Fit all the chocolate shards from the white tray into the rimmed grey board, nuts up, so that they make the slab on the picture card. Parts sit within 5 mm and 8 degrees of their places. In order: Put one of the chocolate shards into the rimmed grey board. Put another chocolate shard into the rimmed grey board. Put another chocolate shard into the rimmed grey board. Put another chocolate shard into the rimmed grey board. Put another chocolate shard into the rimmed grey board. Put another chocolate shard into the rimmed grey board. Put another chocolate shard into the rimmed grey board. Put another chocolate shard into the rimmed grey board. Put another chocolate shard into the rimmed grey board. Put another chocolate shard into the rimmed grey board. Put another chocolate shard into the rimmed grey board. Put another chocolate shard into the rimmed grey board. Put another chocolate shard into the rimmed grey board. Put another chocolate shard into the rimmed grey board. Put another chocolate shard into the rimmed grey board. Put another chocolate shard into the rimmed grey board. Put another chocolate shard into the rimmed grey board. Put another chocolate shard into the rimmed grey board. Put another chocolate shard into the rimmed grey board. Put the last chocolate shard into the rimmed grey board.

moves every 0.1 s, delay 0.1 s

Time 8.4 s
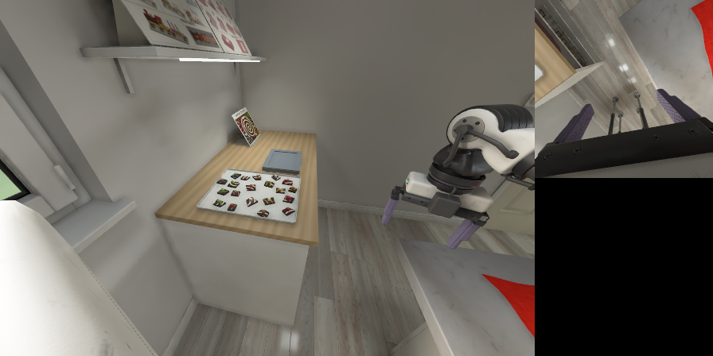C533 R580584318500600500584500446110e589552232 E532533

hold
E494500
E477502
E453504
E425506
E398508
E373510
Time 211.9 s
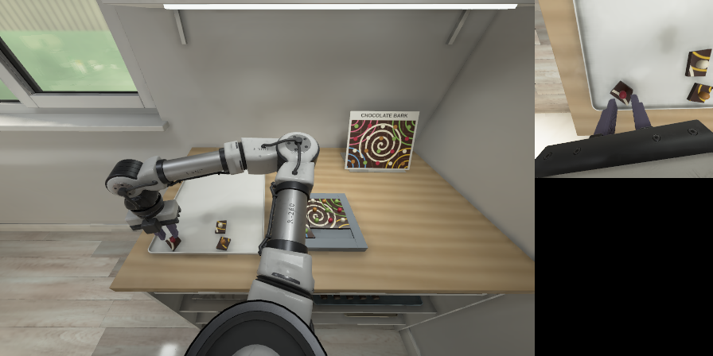C542 R424629323500600500598500519025e513564333 E492542

R499514500
R500510500
R500506500500500501484
R500504500
hold
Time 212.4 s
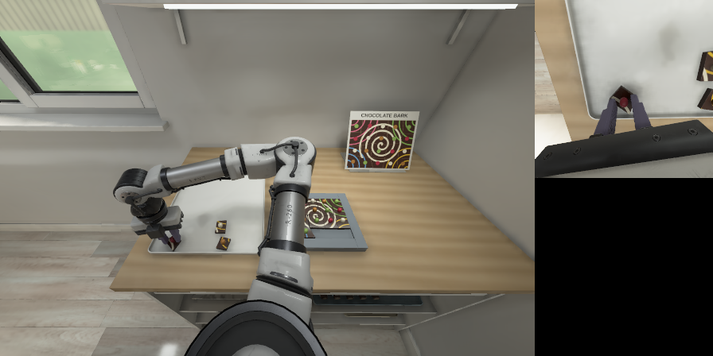C542 R424635323500600500598500519025e513568334 E492542

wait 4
R500500500500500500495
R500500500500500500504
hold
hold
R500488500
R502475500500501500500
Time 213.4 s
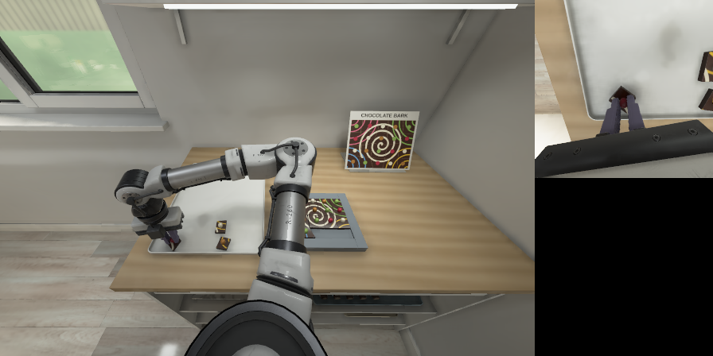C542 R424635323499600500598500519013e513568334 E492542

R510471501500508499500
R521475501500517499500
R535479502500525500500
R546482502500531500500
R554489502500534500500
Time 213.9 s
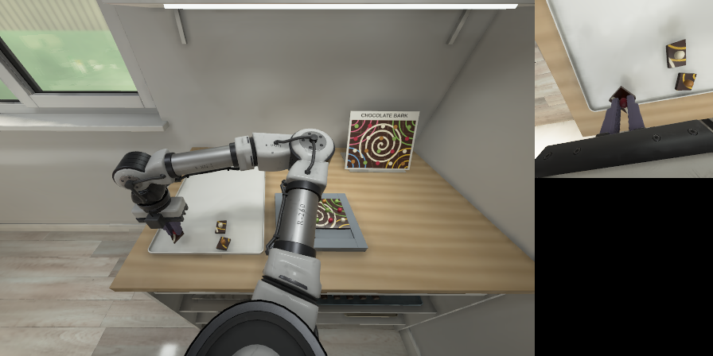C542 R432622323500600500600500497013e522560330 E492542

R557497502499534499500
R558500502499534499500
R557500502500535500500
R557500502500535500500
R558500502499535499500e544494449
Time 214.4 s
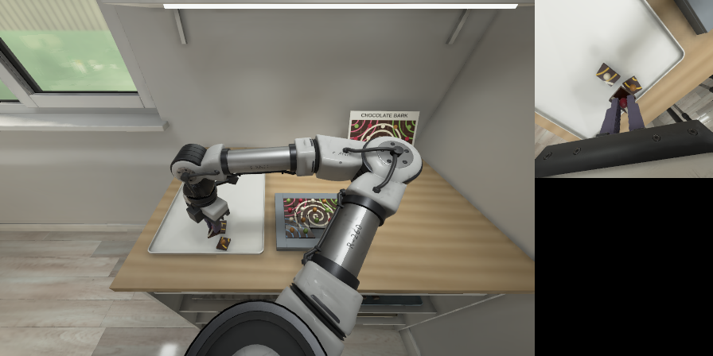C542 R462619324499600501578501438013e552556311 E492542

R557500503499534499500e539494446
R557500503500534500500
R557501502500535500500
R557501502500535499500
R557501503500534499500
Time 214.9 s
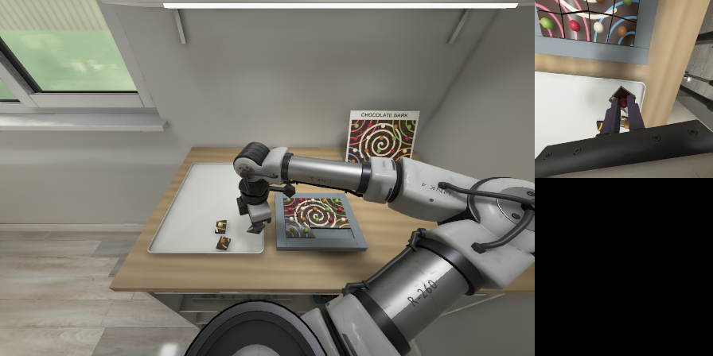C542 R493619325499600500525501403013e573554282 E492542

R557502503500534499500
R558503503500535500500
R557504503500534500500
R551504502500530499500
R542504502499526499500
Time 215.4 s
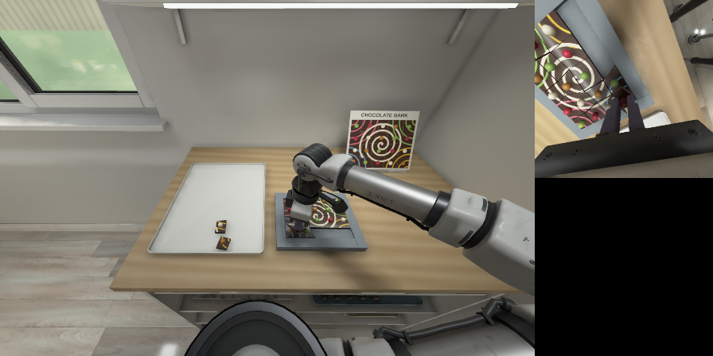C542 R524621326499600500462500408013e580555255 E492542

R530503502499519499500
R520502501500512500500
R510501500
R503501500500502500500
R500500501500500499500
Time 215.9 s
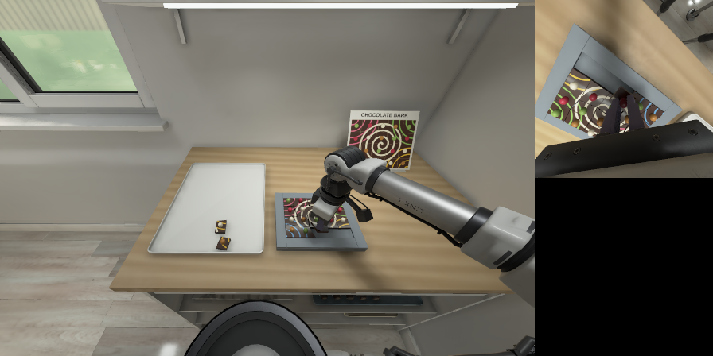C542 R539622327499600500435500424013e580555247 E492542

hold
R500501500
R499508500
R499514500
R499514500
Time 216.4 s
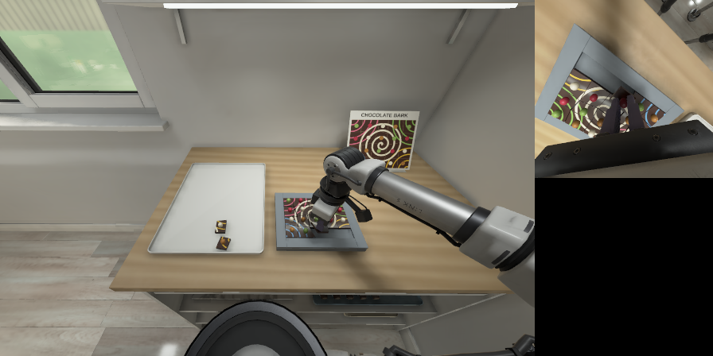C542 R539623327500600500435500424013e580555248 E492542

R500511500
R500509499
R500507500
R500505500
R500504500
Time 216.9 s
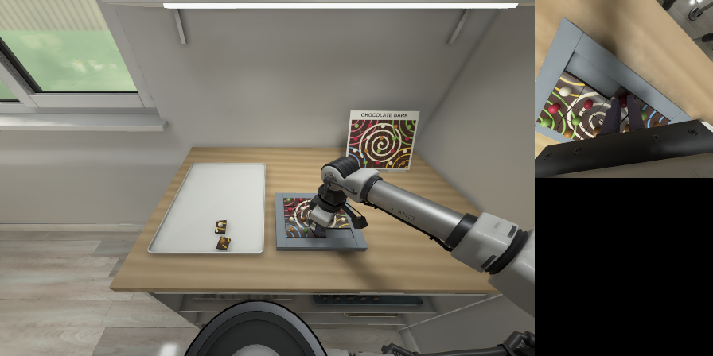C542 R539629327500600500435500424013e581558248 E492542

R500503500
hold
hold
R500501500500501500512
hold
hold
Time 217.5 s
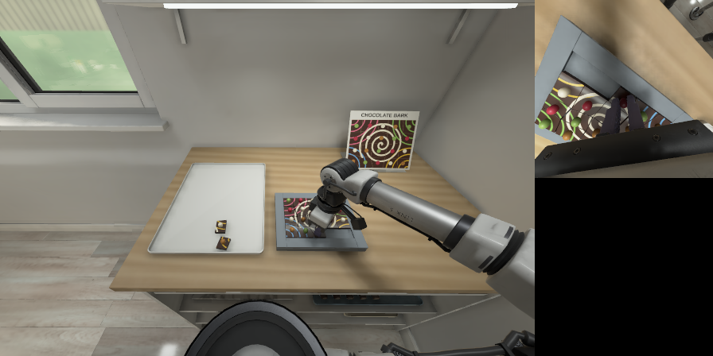C542 R539630327500600500435500424013e581558249 E492542

hold
hold
hold
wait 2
R500490500
R498480500
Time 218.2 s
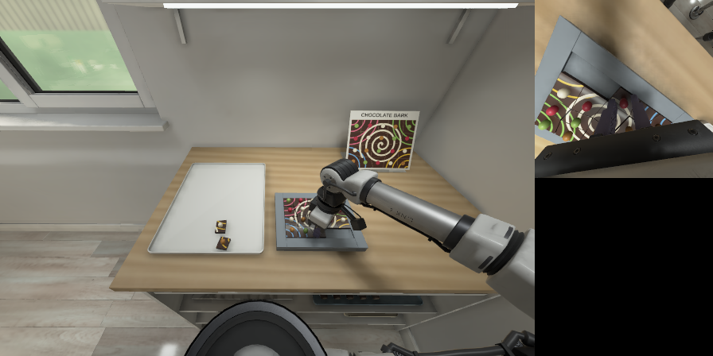C542 R539631327500600500435500424025e581558248 E492542

R488477501500499500500
R475481503e499498516
R461486505e501505528
R451490505500499500500
R444495505500498500500
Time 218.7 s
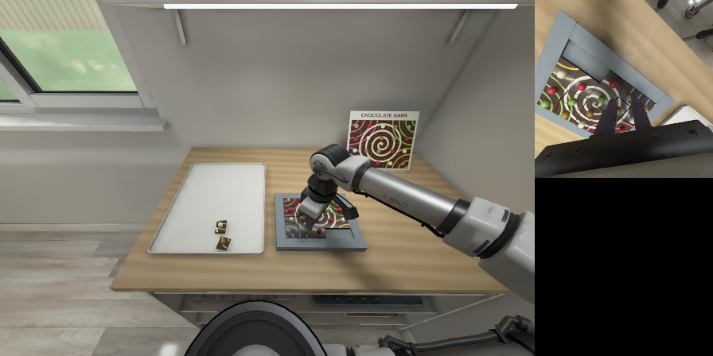C542 R526621329500600500436500424025e579556259 E492542

R441498506e490505554
R441500506500499501500e486509557
R442501506500499501500e479500555
R442502506500499500500
R442504506500498500500e470503557
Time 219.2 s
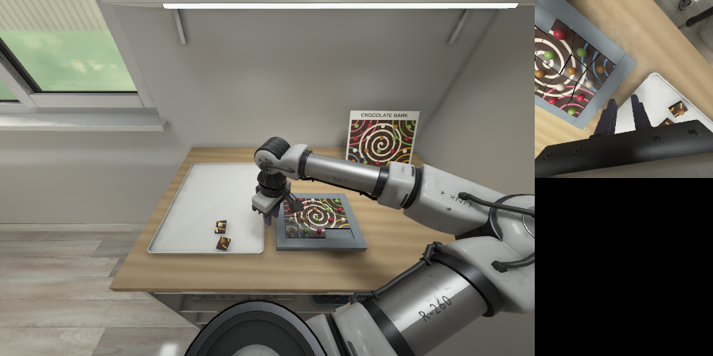C542 R498620332500600500437500422025e573555282 E492542

R442508506e467514558
R443511506500499501500e462511553
R449511505e461504543
R458510505500499500500
R470508504
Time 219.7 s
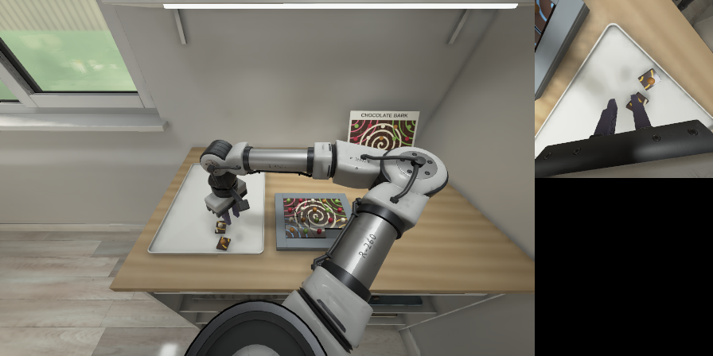C542 R468624335500600500439500421025e554558310 E492542

R481506502
R491503501
hold
R500500500
hold
hold
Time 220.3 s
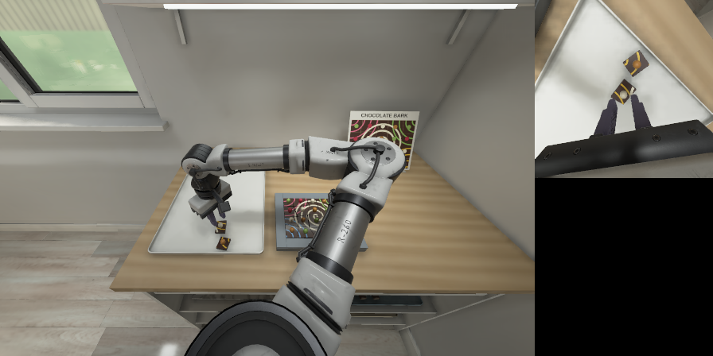C542 R458627336500600500440500420025e546558317 E492542

hold
R500508500
R501516500
R500517500
R500514500500499501500
R500509500
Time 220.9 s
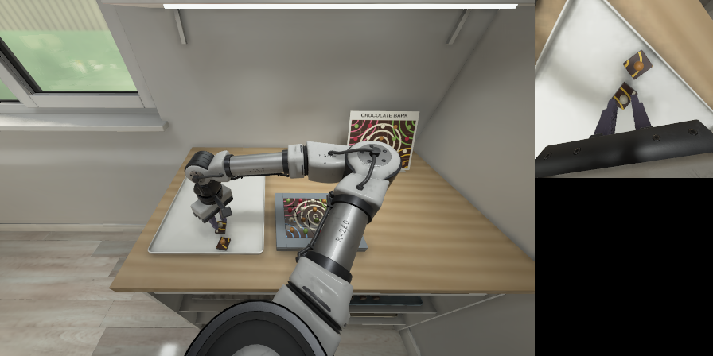C542 R458633336500600500440500420025e546561318 E492542

R501506500500500500484
R500504500
hold
hold
R500500500
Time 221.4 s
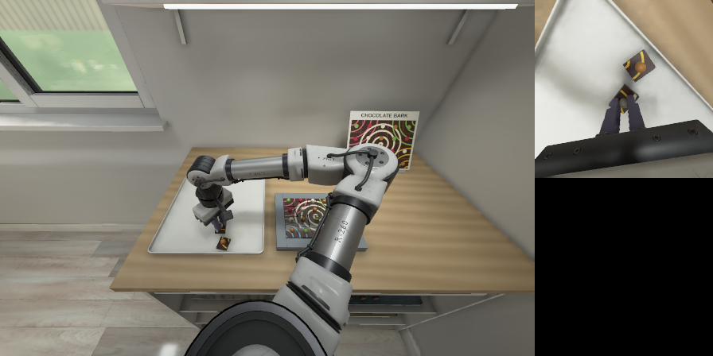C542 R459635336500600500440500420014e546562318 E492542

hold
R500500500500500500495
R500500500500500500504
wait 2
R500488500
R502476500500501500500
R510471499500507500500
R521474498500515500500
R535478497500522500500
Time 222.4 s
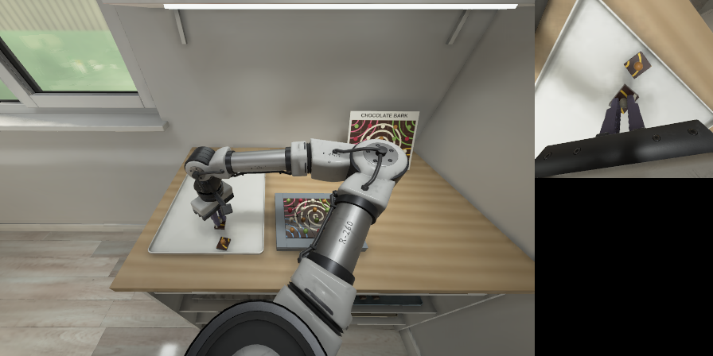C542 R461626336500600500435500424013e550557313 E492542

R547483495500526500500e536494461
R554490495500528500500e542512458
R557497495499528499500e541515455
R558500495499529499500e535508450
R558500494500529499500
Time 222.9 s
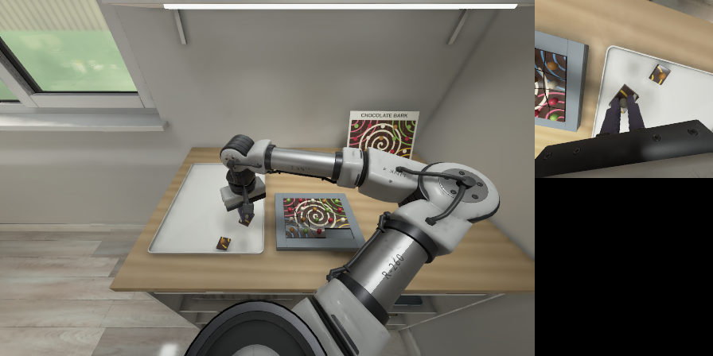C542 R488619333499600500407500464013e570559289 E492542

R558500494500529500500
R558501495500529500500
R558502495499529500500
R558503495499529499500
R558503495500529499500
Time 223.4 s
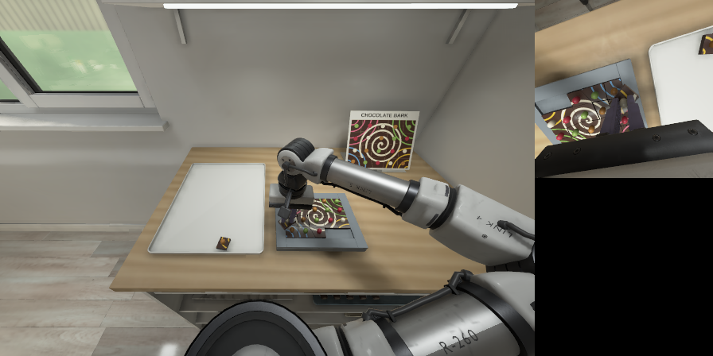C542 R516620330499600500401499513013e580559265 E492542

R557504495500529499500
R552504495500526500500
R544504496500522500500
R531503498500515499500
R520502499500510499500
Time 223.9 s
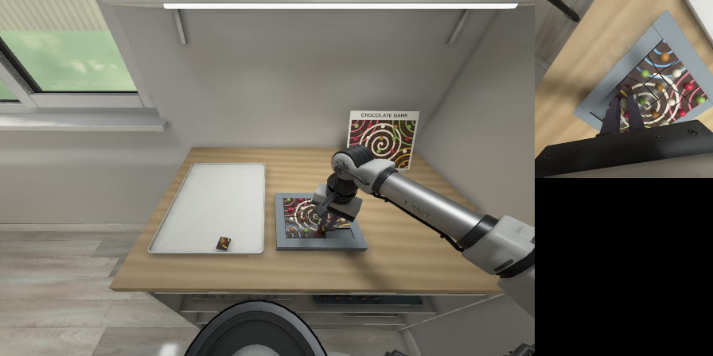C542 R545622327499600500419499558013e582560245 E492542

R510501499
R503500500500502500500
R500500500
hold
R500501500
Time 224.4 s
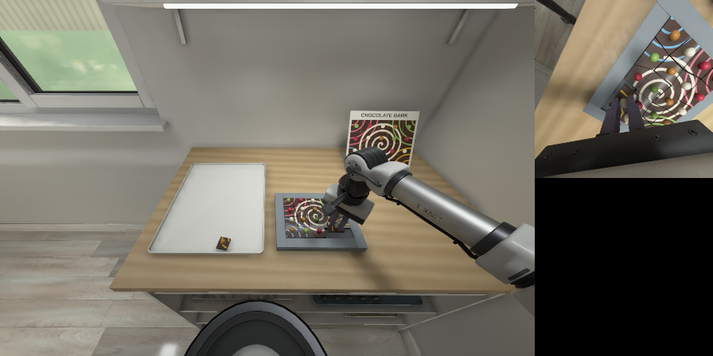C542 R550622327500600500425500566013e582560242 E492542

R499507500
R499513499
R499514499
R500512500
R500509500
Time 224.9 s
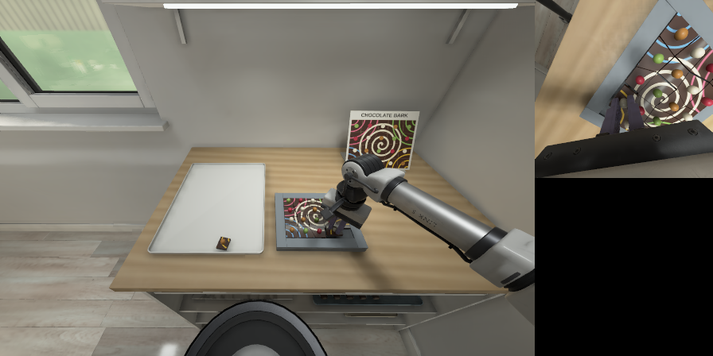C542 R550627327500600500425500566013e582562242 E492542

R500507500
R500505500
R500504500
hold
hold
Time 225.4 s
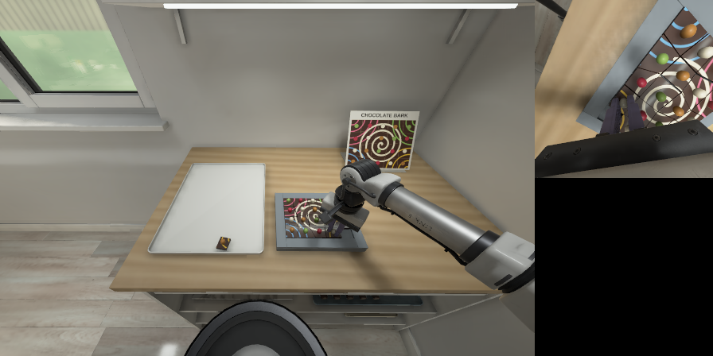C542 R550630327500600500425500566013e582563243 E492542

hold
R500500500500500500512
hold
hold
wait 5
R500491500
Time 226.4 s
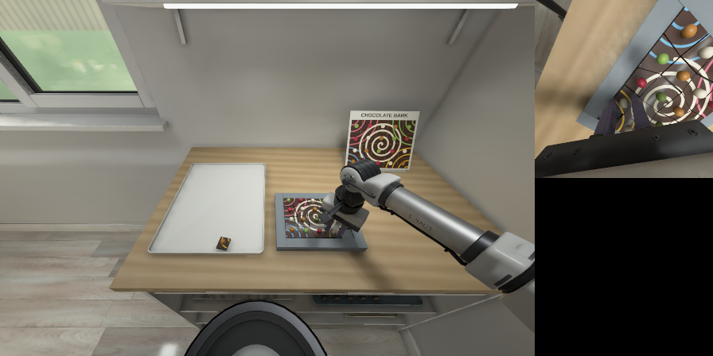C542 R550630327500600500425500566025e582563243 E492542

R498481500
R487478499500499500500e498491503
R473480498e498491509
R457485497499499500500
R446490496499498500500
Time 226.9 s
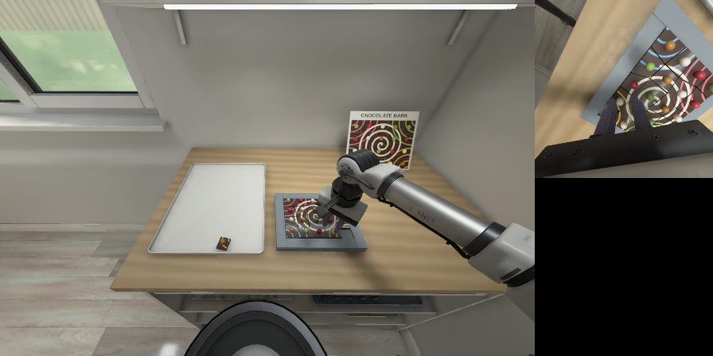C542 R544622326500600501424499565025e582560244 E492542

R440496495500498500500
R438499495e494491538
R437500495500499500500e495505549
R437500496500498500500e490503555
R437502496500498501500e482496557
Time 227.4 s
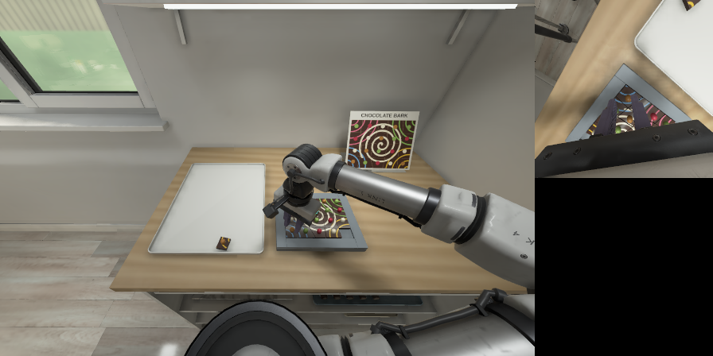C542 R513619324501600500422500563025e579555263 E492542

R437504495500498501500e479504562
R438508495e472507565
R440511496500498501500e464500561
R446511496e461494551
R454511496500499500500e463497543
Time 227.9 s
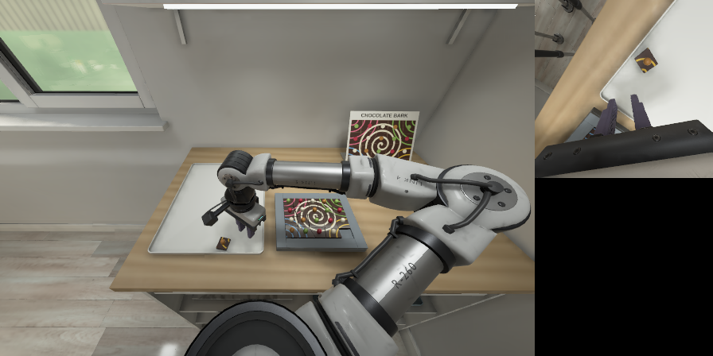C542 R479623322500600500420500560025e565555296 E492542

R467509498e472501531
R479506499500499501500e483510521
R490503500
hold
R500500500
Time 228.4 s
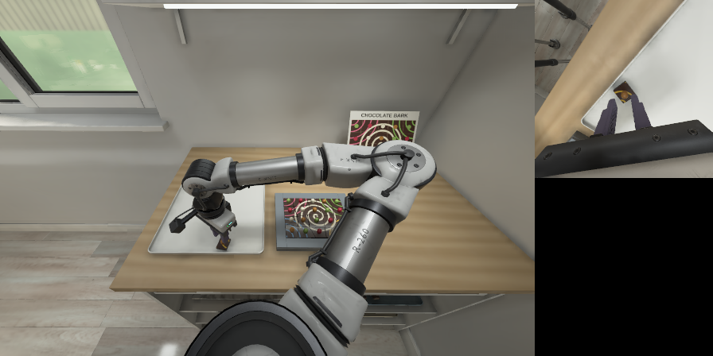C542 R463627321500600500419500559025e552556311 E492542

hold
R500501500
R500508500
R500515500
R500516500
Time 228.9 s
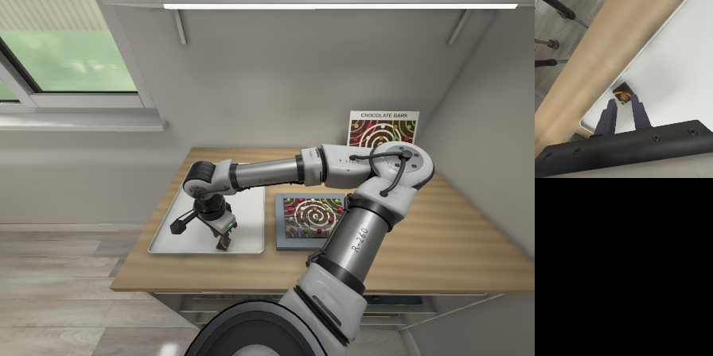C542 R463629321500600500419500559025e552557311 E492542

R499513500
R500510500
R500507500500500500484
R500504500
R500502500
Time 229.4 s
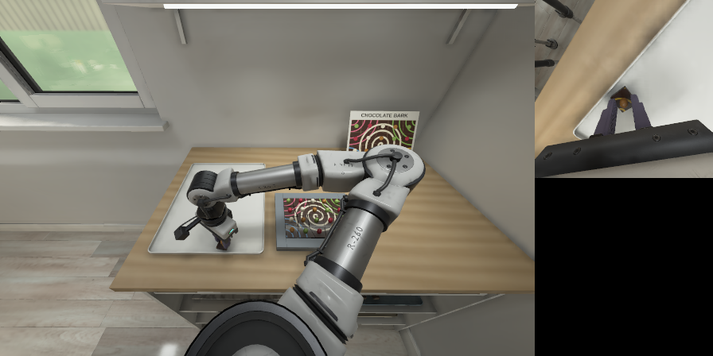C542 R463635321500600500419500559024e552559313 E492542

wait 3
R500500500500500500495
R500500500500500500504
hold
hold
R500488500
R502476500500501500500
R511471501500506500500
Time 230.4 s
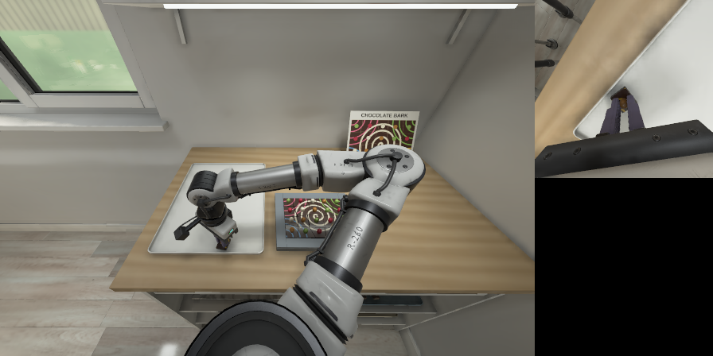C542 R463633321500600500419499559013e552559312 E492542

R523474502499512500500
R538478503499517500500e532495462
R550483503500521499500e537499452
R557491503500523499500
R560497504500524500500
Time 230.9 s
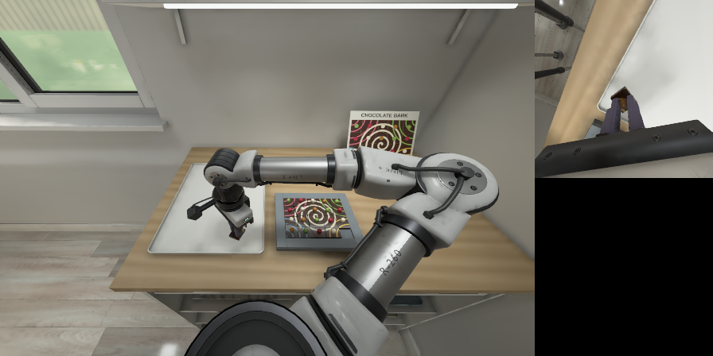C542 R478620322499600500436499577013e565555296 E492542

R561500504500524500500
R561500504500524499500
R561500504500524499500
R562501504500523499500e512508450
R562501505500523500500
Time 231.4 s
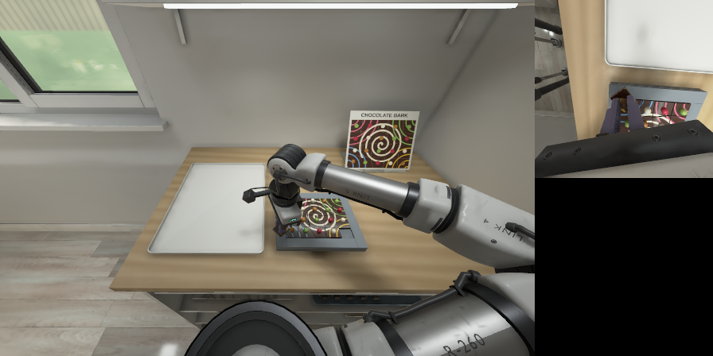C542 R511619324500600500475500597013e579557264 E492542

R562502505500524500500
R561503504500524499500
R560504504500523499500
R555504504500521499500
R546504504500518500500
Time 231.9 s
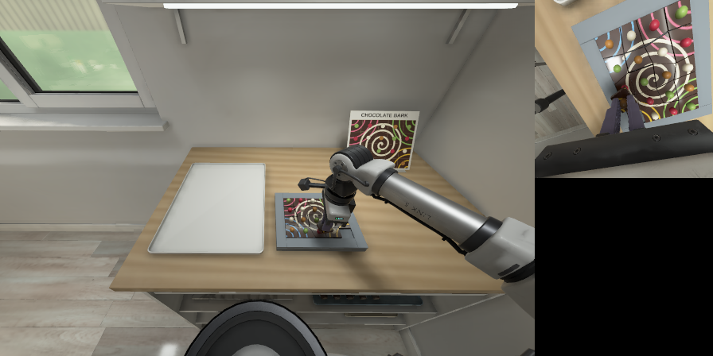C542 R544621326499600500518500598013e582560243 E492542

R533503503500513499500
R521502502500508499500e501504497
R511501501500504499500
hold
R500500500500500500500
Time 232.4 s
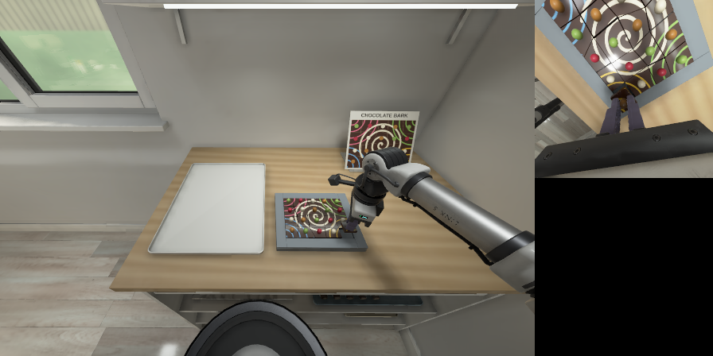C542 R560622327500600500539500592013e582562239 E492542

R499500500
R499501500
R500508499
R500514499
R500515499
R499511500
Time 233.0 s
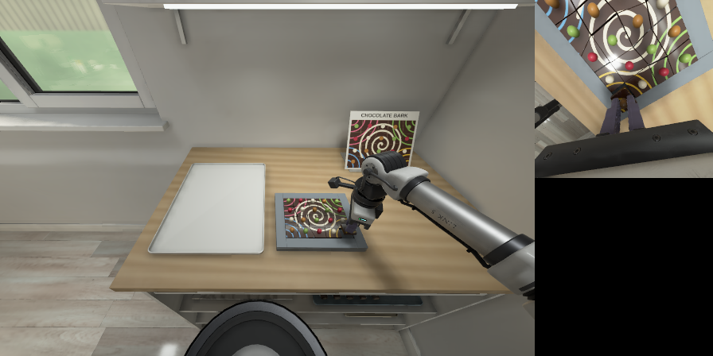C542 R561625326500600500539500592013e582563239 E492542

R500508500
R500507500
R500506500
R500504500
R500502500
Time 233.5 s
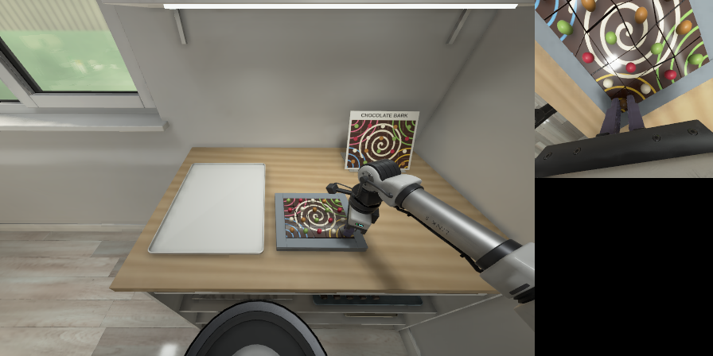C542 R560630326500600500539500592013e583565239 E492542

hold
hold
R500501500500500500512
hold
hold
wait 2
